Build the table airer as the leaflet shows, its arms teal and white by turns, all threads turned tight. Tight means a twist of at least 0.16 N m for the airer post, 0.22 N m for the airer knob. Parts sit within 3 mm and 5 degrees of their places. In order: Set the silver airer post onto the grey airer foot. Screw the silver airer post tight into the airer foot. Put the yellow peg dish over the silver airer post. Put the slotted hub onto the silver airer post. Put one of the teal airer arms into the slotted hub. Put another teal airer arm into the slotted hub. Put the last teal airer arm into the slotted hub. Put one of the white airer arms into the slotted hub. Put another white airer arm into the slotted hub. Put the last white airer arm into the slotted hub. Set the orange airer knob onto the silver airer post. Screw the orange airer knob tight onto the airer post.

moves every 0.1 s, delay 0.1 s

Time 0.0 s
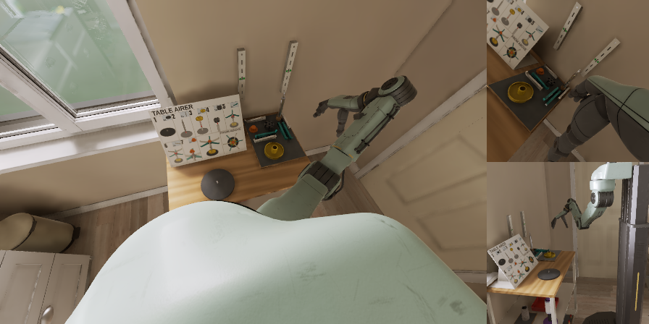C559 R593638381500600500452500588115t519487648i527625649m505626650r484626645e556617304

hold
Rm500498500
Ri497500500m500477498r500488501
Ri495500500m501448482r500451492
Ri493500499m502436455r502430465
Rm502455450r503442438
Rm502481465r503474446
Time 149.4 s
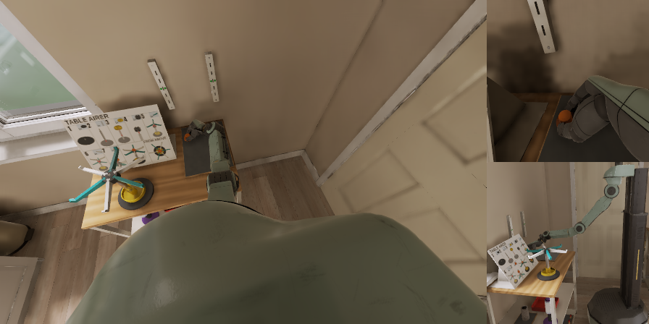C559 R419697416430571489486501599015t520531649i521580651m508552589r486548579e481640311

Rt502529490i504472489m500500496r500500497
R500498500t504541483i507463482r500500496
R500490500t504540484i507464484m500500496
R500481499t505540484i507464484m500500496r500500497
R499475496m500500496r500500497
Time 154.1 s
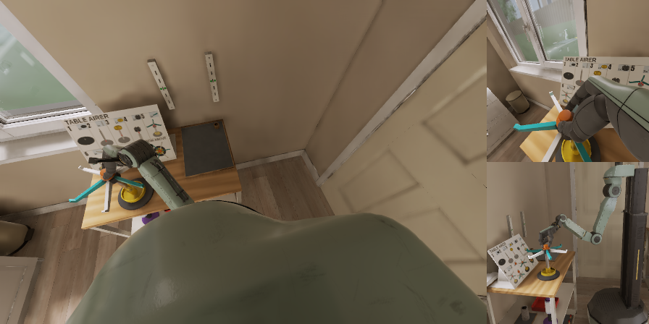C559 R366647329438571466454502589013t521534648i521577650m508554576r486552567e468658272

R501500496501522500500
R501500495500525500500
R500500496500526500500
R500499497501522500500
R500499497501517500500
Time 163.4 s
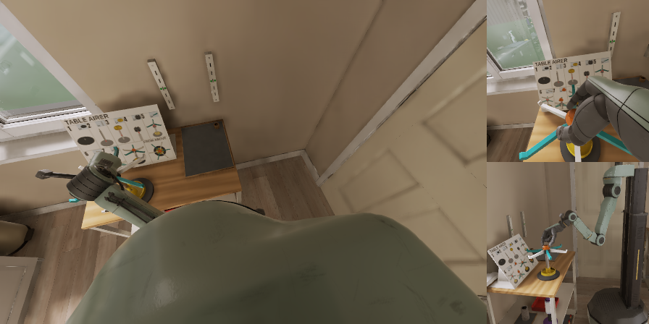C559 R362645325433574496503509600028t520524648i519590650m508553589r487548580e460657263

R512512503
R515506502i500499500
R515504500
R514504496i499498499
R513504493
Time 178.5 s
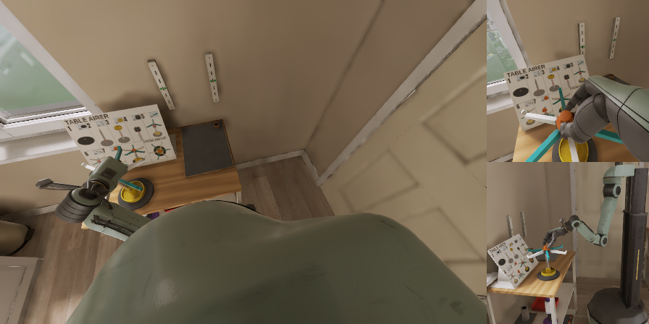C559 R366648328437574524535500594014t515534648i521580651m508554576r487552567e460658258

R500501500500499499500t500500499
R500501501500498500500t500499500i500500499
R500500501500498500500t500496500i500504500
R500498500t502491501i499508500m500499506r500498505
R500490500t503489501i499510500m500499507r500496508
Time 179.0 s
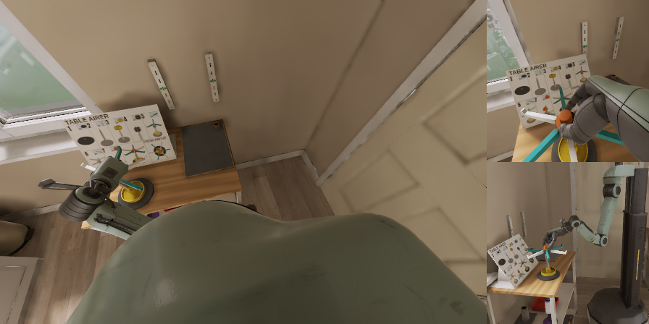C559 R367648328437574522533500594021t516529647i521585650m508553577r487551568e460658258

R500481500500501501500t503489501i499510500m500500507r500497508
R500476500500501502500t502490501i499510500m500500507r500499507
R500473500501501503500i500506500m500500506r500500505
R501467500502500506500m500499505
R501465500503500508500
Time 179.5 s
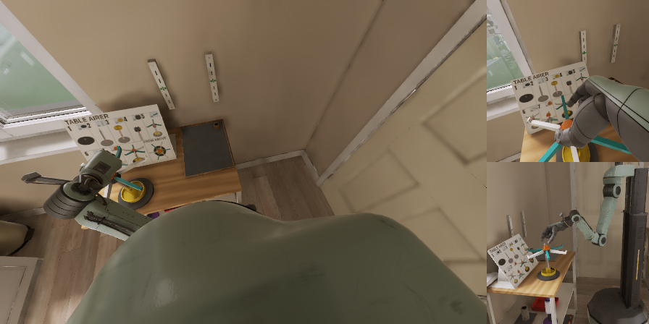C559 R367634328433570524534501594040t519515649i520597650m508553588r487548579e455656261

R501469500503500507500m500500501
R500476500502500504500
R500488500501500502500
hold
R500500500
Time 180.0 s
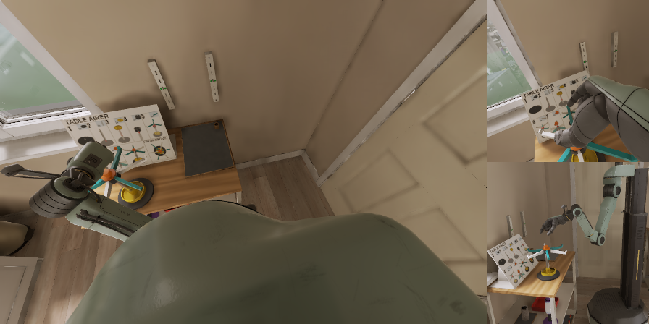C559 R367623328428564526534500594041t519515649i520597650m508552589r487548579e452654262

hold
hold
hold
hold
hold
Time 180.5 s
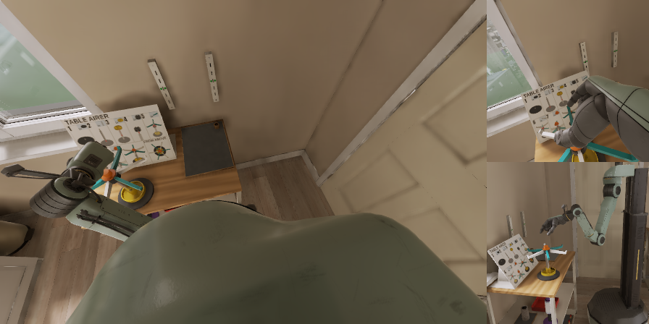C559 R367623328428564526534500594041t519515649i520597650m508552589r487548579e452654262

hold
hold
hold
hold
hold
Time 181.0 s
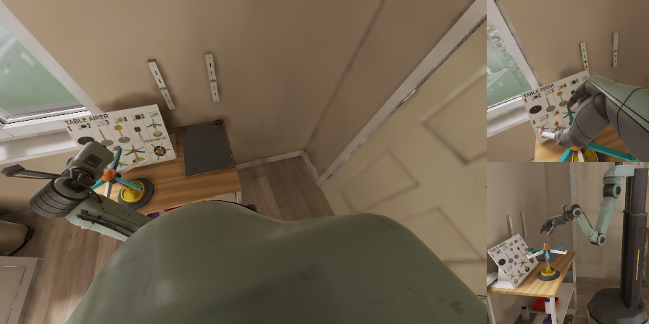C559 R367623328428564526534500594041t519515649i520597650m508552589r487548579e452654262

done
